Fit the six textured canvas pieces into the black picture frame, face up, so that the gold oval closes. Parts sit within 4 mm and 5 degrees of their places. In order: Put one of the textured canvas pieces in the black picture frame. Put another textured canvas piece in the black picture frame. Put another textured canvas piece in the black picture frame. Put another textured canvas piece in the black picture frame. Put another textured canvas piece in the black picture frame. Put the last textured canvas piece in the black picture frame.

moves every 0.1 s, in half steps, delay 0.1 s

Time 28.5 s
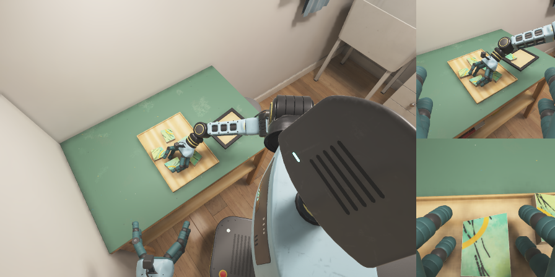C560 R460752362434560456445500583064t519460631i519540631m481541631r481459631e560680368 L472665276499534594600500501112t519566631i519434631m481434631r481566631e524670173

Rt500505500i500495500m500495500r500504500
hold
Rt500505500i500495500m500495500r500504500
Rt500505500i500495500m500495500r500505500
Rt500504500i500495500m500495500r500505500
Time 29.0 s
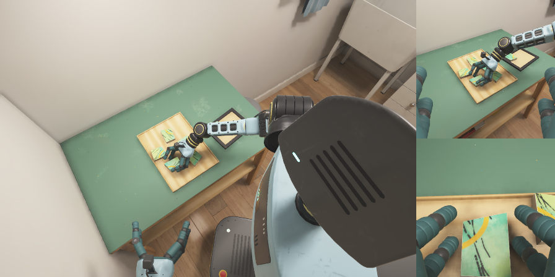C560 R460752362434560456445500583055t519465631i519536631m481536631r481463631e560680368 L472665276499534594600500501112t519566631i519434631m481434631r481566631e524670173

Rr500505500
Rt500503500i500496500m500496500r500504500
Rt500506499i500491499m500491499r500509499
R502498500t500501500i500499500m500499500r500502499
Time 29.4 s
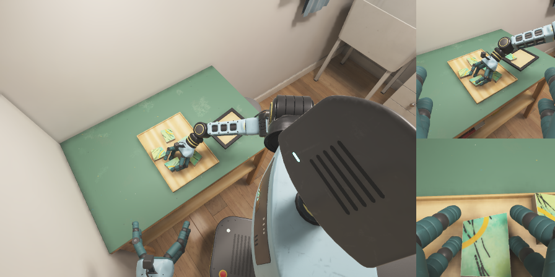C560 R460752362434560456445500583046t519469631i519531631m481532631r481467632e560680368 L472665276499534594600500501112t519566631i519434631m481434631r481566631e524670173

R502488500t500498500i500502500m500499500r500502499
R502478500
R502466500
R504460501m500498500r500503500
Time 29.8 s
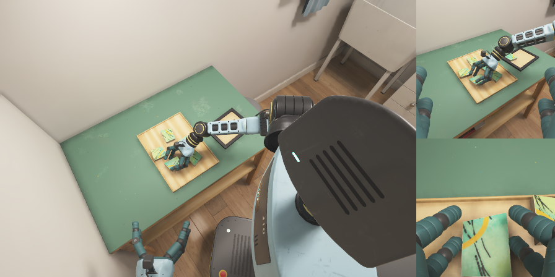C560 R460750362434561456445500583046t519469631i519531631m481533631r481467631e561680368 L472665276499534594600500501112t519566631i519434631m481434631r481566631e524670173

R518462511500508500500
R536468522500516500500
R563472538500530502500m500497500r500503500
R582474553500538502500r500504500
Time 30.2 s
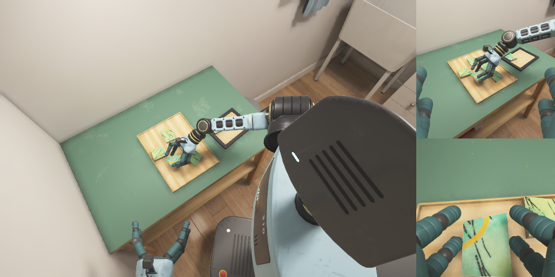C560 R464744365431561460450500587047t519468631i519531631m481533631r481467631e567677371 L472665276499534594600500501112t519566631i519434631m481434631r481566631e524670173

R596476560500544502500m500496500e605458496
R599480566500546500500
R599484566498548500500
R599488566500548500500m500496499r500504499
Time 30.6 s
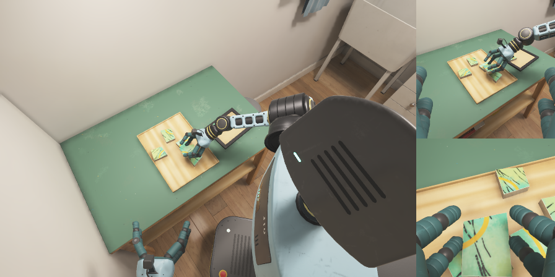C560 R480740376423561479474500596047t519468631i519531631m481533632r481468631e584670371 L472665276499534594600500500112t519566631i519434631m481434631r481566631e524670173

R599492566500548502500
R601494566500548502500m500495499
R601498566500548502500
R601502566500550500500
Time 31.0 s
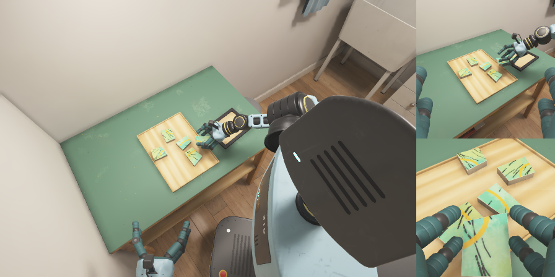C560 R496739388420560501502501600047t519468631i519531631m481533631r481468631e598664364 L472665276499534594600500500112t519566631i519434631m481434631r481566631e524670173

R601506568500550500500
R601508568500550500500m500495499r500505499
R601512568502548500500
R601516566502548500500m500494499
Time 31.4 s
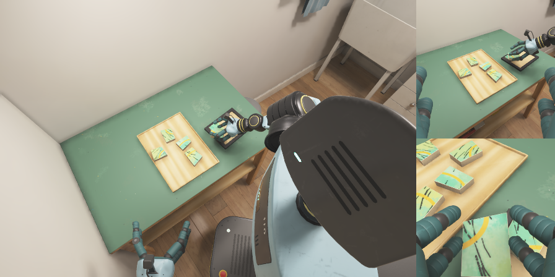C560 R513739400424560524531501595047t519468631i519531631m481532631r481468631e606661353 L472665276499534594600500501112t519566631i519434631m481434631r481566631e524670173

R603520565500548500500
R600522564500548500500
R596524562500548500500
R589526557500544498500
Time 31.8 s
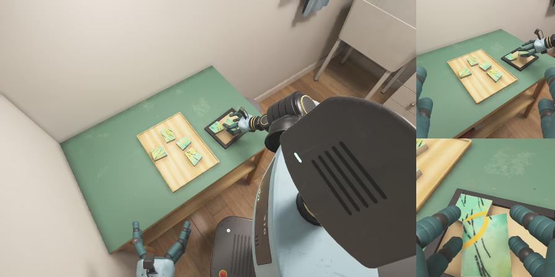C560 R529742411432560542553501585047t519468631i519531631m481532631r481468631e607663343 L472665276499534594600500501112t519566631i519434631m481434631r481566631e524670173

R571526544500536500500r500506500
R552524531500526500500
R529516517
hold
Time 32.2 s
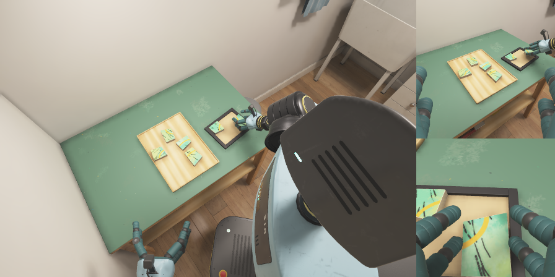C560 R542746420443560556571501570047t519468631i519531631m481532631r481468631e605666338 L472665276499534594600500501112t519566631i519434631m481434631r481566631e524670173

Rm500493500
hold
Rr500507499
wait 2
Rm500493499
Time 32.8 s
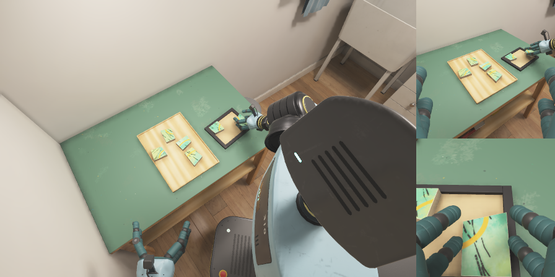C560 R543747421444560557572501569047t519468631i519531631m481532632r481468631e604667337 L472665276499534594600500501112t519566631i519434631m481434631r481566631e524670173

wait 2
R498504498502502498500m500493498
R498506498504504497500r500508498
R498512498
R500516498
R498516498
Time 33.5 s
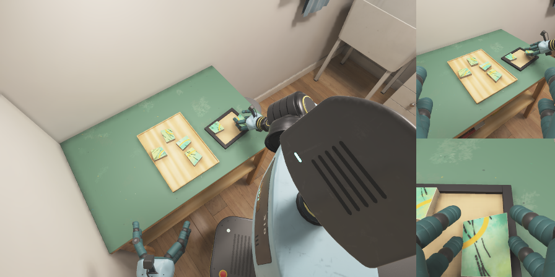C560 R543748421446560559573499568047t519468631i519531631m481532631r481468631e604667337 L472665276499534594600500501112t519566631i519434631m481434631r481566631e524670173

R498514498
R500512498
R500510500m500492499
R504508501
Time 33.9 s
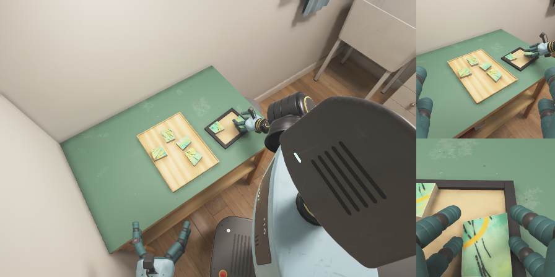C560 R543750421446560559573499568047t519468631i519531631m481532631r481468631e600670335 L472665276499534594600500501112t519566631i519434631m481434631r481566631e524670173

R506508499
hold
Rr500508499
hold
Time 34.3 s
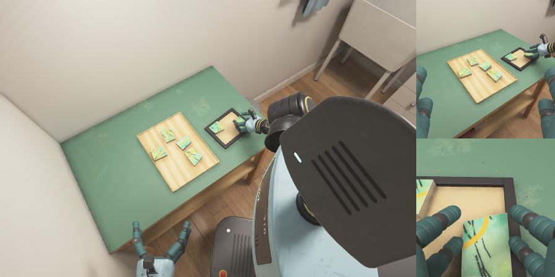C560 R543752421446560559573499568047t519468631i519531631m481532631r481468631e599672334 L472665276499534594600500501112t519566631i519434631m481434631r481566631e524670173

Rm500491499
hold
Rt500494500i500507500m500498500r500501500
Rt500488500i500512500m500505500r500494500
Rm500508500r500492500
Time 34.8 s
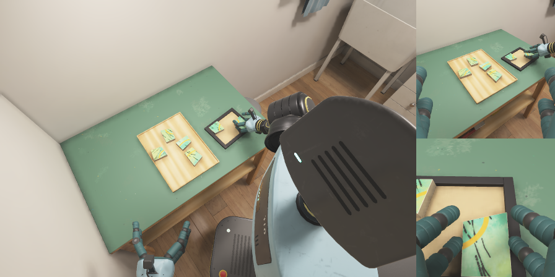C560 R543752421446560559573499568053t519465631i519534631m481532631r481467631e599672334 L472665276499534594600500501112t519566631i519434631m481434631r481566631e524670173

Rt500494500m500509500r500491500
Rm500508500r500493500
hold
R500498500
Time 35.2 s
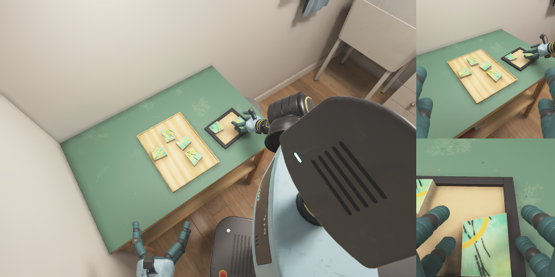C560 R543752421446560559573499568070t519457631i519543631m481541631r481459631e599672334 L472665276499534594600500501112t519566631i519434631m481434631r481566631e524670173

R500492502
R500484502r500499500
R500474502
R498470498
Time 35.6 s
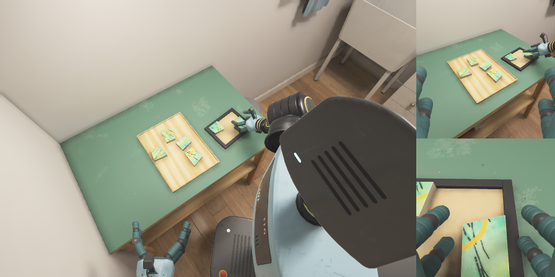C560 R543750421446560559573499568070t519457631i519543631m481543631r481457631e600671335 L472665276499534594600500501112t519566631i519434631m481434631r481566631e524670173

R480470491500492500500
R456472481500484500500
R423474469500472500500
R399474459500464500500
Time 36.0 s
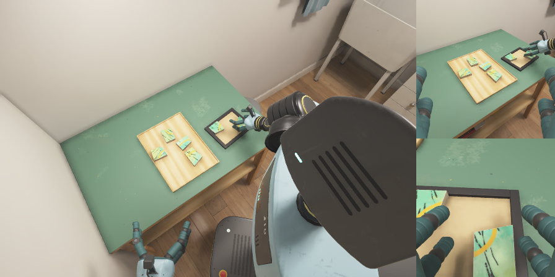C560 R539745419443560556570499572070t519457631i519543631m481543631r481457631e606664341 L472665276499534594600500501112t519566631i519434631m481434631r481566631e524670173

R384478453498458502500
R380480450498456502500e479474603
R378482450498456502500e464484598
R378484450500456500500e452486600
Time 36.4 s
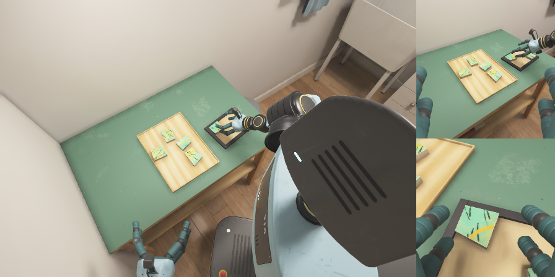C560 R519742411431559541550499586070t519457631i519543631m481543631r481457631e607657359 L472665276499534594600500501112t519566631i519434631m481434631r481566631e524670173

R378488450500456500500e441496590
R380490450500456500500e433502581
R380494452498456502500e425508570
R380496452498456502500e417514559
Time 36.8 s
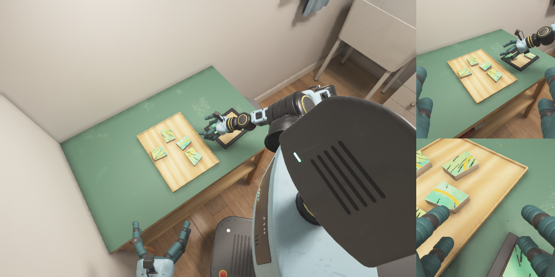C560 R497740401422559522526499596070t519457631i519543631m481543631r481457631e597656375 L472665276499534594600500501112t519566631i519434631m481434631r481566631e524670173

R380500454498456502500e412522544
R380502454500456500500e410534530
R380506452500456500500e407544514
R380508452500456500500e403552501
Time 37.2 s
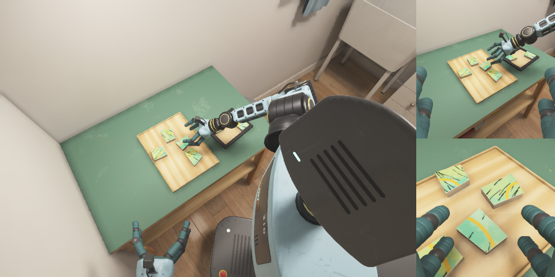C560 R476740392419558500500500600070t519457631i519543631m481543631r481457631e582660384 L472665276499534594600500501112t519566631i519434631m481434631r481566631e524670173

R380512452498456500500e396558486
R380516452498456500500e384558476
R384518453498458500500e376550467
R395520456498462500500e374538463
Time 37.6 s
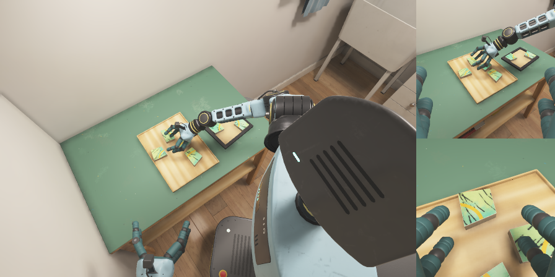C560 R455743384421558479474500597070t519457631i519543631m481543631r481457631e565669382 L472665276499534594600500501112t519566631i519434631m481434631r481566631e524670173

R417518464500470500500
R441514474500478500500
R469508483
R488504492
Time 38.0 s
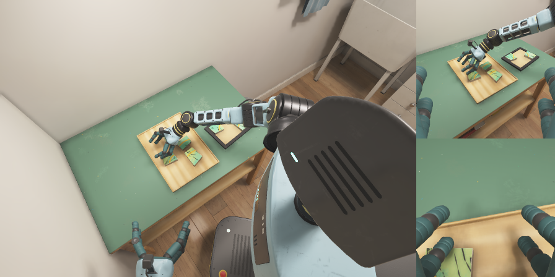C560 R441747378426558465458501591070t519457631i519543631m481543631r481457631e545675376 L472665276499534594600500501112t519566631i519434631m481434631r481566631e524670173

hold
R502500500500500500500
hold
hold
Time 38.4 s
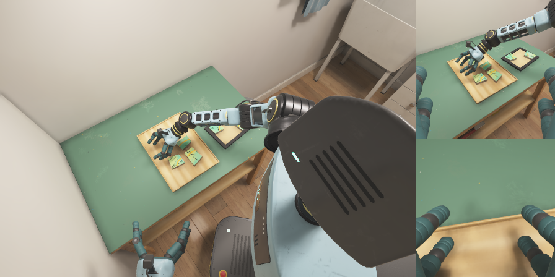C560 R440747377427558464457501590070t519457631i519543631m481543631r481457631e542675375 L472665276499534594600500501112t519566631i519434631m481434631r481566631e524670173

R526486487
R556476474
R588480458502500500500
R601492450
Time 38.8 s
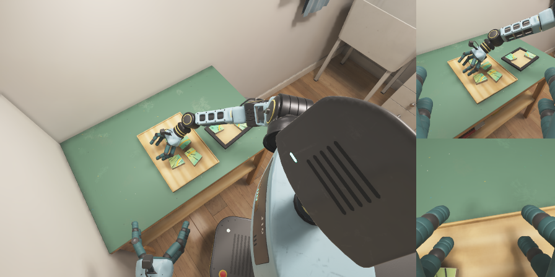C560 R446745375427558465457500590070t519457631i519543631m481543631r481457631e548675377 L472665276499534594600500500112t519566631i519434631m481434631r481566631e524670173

R593510453500500498500
R573520463
R543518478
hold
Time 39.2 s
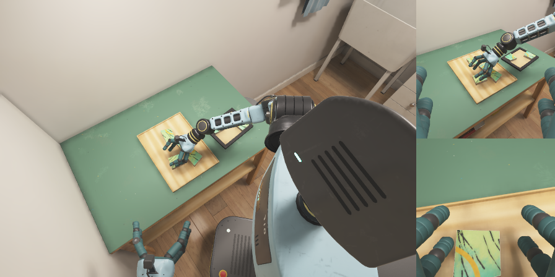C560 R461747367427559465457501590070t519457631i519543631m481543631r481457631e563672379 L472665276499534594600500501112t519566631i519434631m481434631r481566631e524670173

R508502497
hold
hold
hold
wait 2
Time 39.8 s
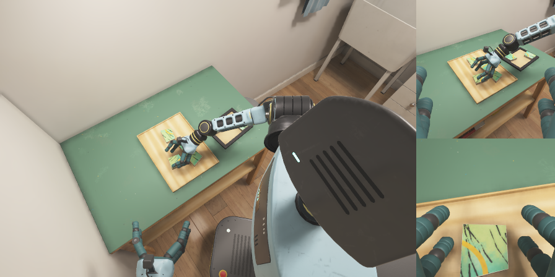C560 R462748367427559465457501590070t519457631i519543631m481543631r481457631e565673378 L472665276499534594600500501112t519566631i519434631m481434631r481566631e524670173

R502498498
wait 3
R504508497502500500500
R504516497
R504522497
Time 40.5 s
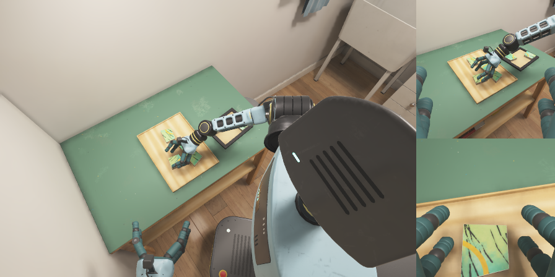C560 R462747367427559465457501590070t519457631i519543631m481543631r481457631e565673378 L472665276499534594600500501112t519566631i519434631m481434631r481566631e524670173

R502520498
R502516500
R502512498
R502506500
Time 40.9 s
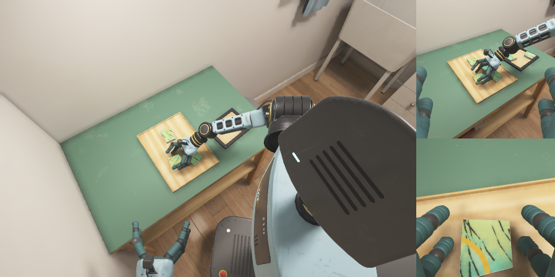C560 R462751366427559465457500590070t519457631i519543631m481543631r481457631e564675375 L472665276499534594600500501112t519566631i519434631m481434631r481566631e524670173

hold
hold
Rt500505500i500495500m500495500r500505500
hold
Rt500505500i500495500m500495500r500505500
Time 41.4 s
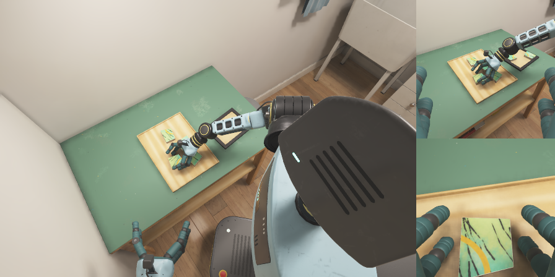C560 R462752366428560465457500590068t519458631i519542631m481542631r481458631e564675375 L472665276499534594600500501112t519566631i519434631m481434631r481566631e524670173

Rt500505500i500495500m500495500r500505500
Rt500504500i500495500m500495500r500505500
Rt500503500i500494500m500494500r500506500
Ri500498500m500498500r500502500
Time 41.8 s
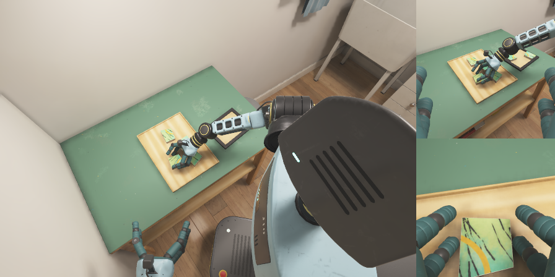C560 R462752366428560465457500590056t519464631i519536631m481536631r481464631e564675375 L472665276499534594600500501112t519566631i519434631m481434631r481566631e524670173

Rt500503500i500496500m500495500r500505500
R502496500t500501500i500501500m500498500r500501500
R502488500i500501500r500502500e502490514
R502478500t500499500i500501500e506482521
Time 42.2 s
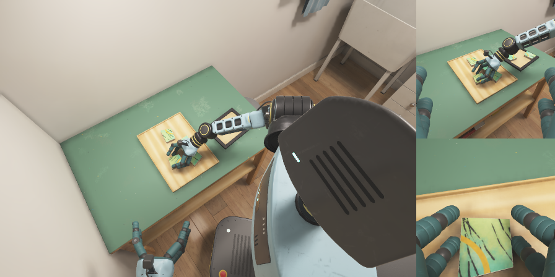C560 R462752366428560465457500590050t519467631i519533631m481535631r481465631e564675375 L472665276499534594600500501112t519566631i519434631m481434631r481566631e524670173

R502466500
R504460501
R517462513500508502500m500497499
R533466529500516502500r500503499
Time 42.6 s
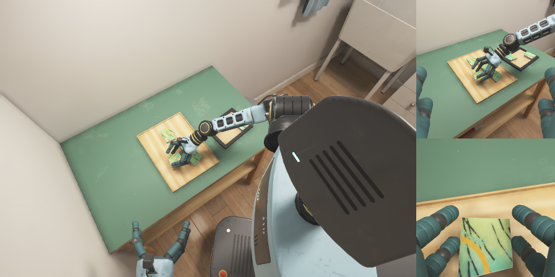C560 R462747367427560466457500590052t519466631i519534631m481535631r481465631e565671379 L472665276499534594600500501112t519566631i519434631m481434631r481566631e524670173

R559470548500528500500
R577472566500538500500
R588476576500544500500m500497500r500504500
R591480581500548502500
